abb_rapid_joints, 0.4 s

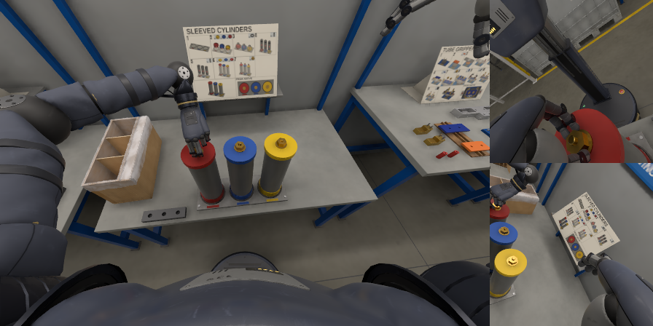R joints 129 66 -95 84 -62 88 160, 502 -360 1367, -1 0 -100, 71 70 0, 96, tips 15 -32 111, 21 124 112, 4 125 112, -12 126 109, -30 121 88. L joints 90 33 -96 79 124 -100 -116, 483 164 1069, 0 -1 -100, 95 30 0, 26, tips 22 -26 124, 24 -68 125, 5 -65 124, -10 -43 56, -22 -41 51. Torso joints 800. Base. Head 0 55. Camera 123 -1 1500, 57 0 -82, 0 -100 0
T_ROB_R: MoveAbsJ [129.1,66.1,-95.0,83.8,-62.2,87.9,160.1], vmax, fine, tool0;
T_ROB_R: g_MoveTo 96.0;
T_ROB_R: Set_thumb [15.4,-32.1,110.9];
T_ROB_R: Set_index [21.3,124.5,111.8];
T_ROB_R: Set_middle [3.5,124.8,112.2];
T_ROB_R: Set_ring [-12.0,126.3,109.1];
T_ROB_R: Set_little [-29.5,121.4,87.8];
T_ROB_L: MoveAbsJ [89.7,33.3,-95.8,79.1,124.0,-100.4,-115.6], vmax, fine, tool0;
T_ROB_L: g_MoveTo 26.0;
T_ROB_L: Set_thumb [22.1,-25.9,124.3];
T_ROB_L: Set_index [24.0,-68.5,125.3];
T_ROB_L: Set_middle [5.0,-65.4,124.4];
T_ROB_L: Set_ring [-10.1,-43.1,55.8];
T_ROB_L: Set_little [-21.8,-41.4,50.9];
Set_torso [799.7];
Set_base [0.0,0.0,0.0];
Set_head [-0.1,55.0];

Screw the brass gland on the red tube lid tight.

T_ROB_R: Set_thumb [15.3,-32.2,110.9];
T_ROB_R: Set_middle [3.6,124.9,112.2];
T_ROB_R: Set_ring [-12.0,126.3,109.2];
T_ROB_R: Set_little [-29.5,121.6,87.8];
T_ROB_L: MoveAbsJ [89.8,32.9,-96.1,79.0,123.7,-101.0,-115.9], vmax, fine, tool0;
T_ROB_L: g_MoveTo 37.8;
T_ROB_L: Set_thumb [21.1,-18.0,124.4];
T_ROB_L: Set_index [23.7,-76.5,125.3];
T_ROB_L: Set_middle [5.5,-73.6,124.5];
T_ROB_L: Set_ring [-10.4,-42.6,55.8];
T_ROB_L: Set_little [-21.3,-41.2,51.0];
